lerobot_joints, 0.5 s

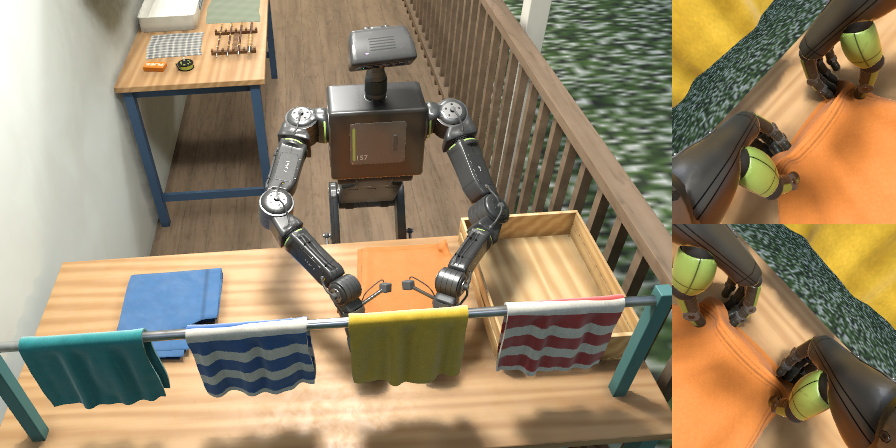R joints 79 17 -98 56 75 -40 29, 659 -64 818, -4 8 -100, 94 34 -1, 28, tips 15 23 125, 21 65 126, 4 66 125, -12 67 121, -28 66 109. L joints 62 16 -60 59 50 -57 19, 653 69 817, -5 -8 -100, -94 34 2, 30, tips 15 -22 124, 21 -67 126, 4 -68 126, -13 -67 121, -28 -66 109. Torso joints 391. Base. Camera 1581 -171 2119, -75 2 -66, 5 100 -3
{"right_j1.pos": 79.4, "right_j2.pos": 17.4, "right_j3.pos": -98.1, "right_j4.pos": 56.3, "right_j5.pos": 75.1, "right_j6.pos": -39.9, "right_j7.pos": 28.9, "right_grip.pos": 29, "right_thumb_x.pos": 14.6, "right_thumb_y.pos": 22.9, "right_thumb_z.pos": 124.6, "right_index_x.pos": 20.6, "right_index_y.pos": 65.3, "right_index_z.pos": 125.8, "right_middle_x.pos": 4.1, "right_middle_y.pos": 66.3, "right_middle_z.pos": 125.4, "right_ring_x.pos": -12.0, "right_ring_y.pos": 67.1, "right_ring_z.pos": 121.3, "right_little_x.pos": -28.0, "right_little_y.pos": 65.8, "right_little_z.pos": 109.0, "left_j1.pos": 61.7, "left_j2.pos": 15.6, "left_j3.pos": -60.1, "left_j4.pos": 58.6, "left_j5.pos": 50.1, "left_j6.pos": -56.7, "left_j7.pos": 18.6, "left_grip.pos": 32, "left_thumb_x.pos": 14.6, "left_thumb_y.pos": -22.2, "left_thumb_z.pos": 124.3, "left_index_x.pos": 21.0, "left_index_y.pos": -67.5, "left_index_z.pos": 125.7, "left_middle_x.pos": 3.9, "left_middle_y.pos": -67.7, "left_middle_z.pos": 126.0, "left_ring_x.pos": -12.7, "left_ring_y.pos": -66.8, "left_ring_z.pos": 121.4, "left_little_x.pos": -27.5, "left_little_y.pos": -66.2, "left_little_z.pos": 108.9, "t1.pos": 391.4, "forward.pos": 0.0, "left.pos": 0.0, "turn_left.pos": 0.0}

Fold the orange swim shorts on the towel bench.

{"right_j1.pos": 79.2, "right_j2.pos": 18.9, "right_j3.pos": -98.7, "right_j4.pos": 59.2, "right_j5.pos": 73.1, "right_j6.pos": -39.5, "right_j7.pos": 31.5, "right_grip.pos": 9, "right_thumb_x.pos": 14.6, "right_thumb_y.pos": 31.8, "right_thumb_z.pos": 124.4, "right_index_x.pos": 20.7, "right_index_y.pos": 52.5, "right_index_z.pos": 125.2, "right_middle_x.pos": 4.1, "right_middle_y.pos": 56.2, "right_middle_z.pos": 125.6, "right_ring_x.pos": -12.1, "right_ring_y.pos": 58.9, "right_ring_z.pos": 121.5, "right_little_x.pos": -27.5, "right_little_y.pos": 56.2, "right_little_z.pos": 109.0, "left_j1.pos": 60.4, "left_j2.pos": 17.1, "left_j3.pos": -60.1, "left_j4.pos": 61.5, "left_j5.pos": 49.3, "left_j6.pos": -56.9, "left_j7.pos": 20.0, "left_grip.pos": 13, "left_thumb_x.pos": 15.4, "left_thumb_y.pos": -29.5, "left_thumb_z.pos": 124.3, "left_index_x.pos": 21.1, "left_index_y.pos": -57.9, "left_index_z.pos": 125.4, "left_middle_x.pos": 3.9, "left_middle_y.pos": -57.3, "left_middle_z.pos": 125.4, "left_ring_x.pos": -12.8, "left_ring_y.pos": -57.3, "left_ring_z.pos": 121.5, "left_little_x.pos": -27.6, "left_little_y.pos": -57.9, "left_little_z.pos": 108.9, "t1.pos": 391.2, "forward.pos": 0.0, "left.pos": 0.2, "turn_left.pos": 0.0}
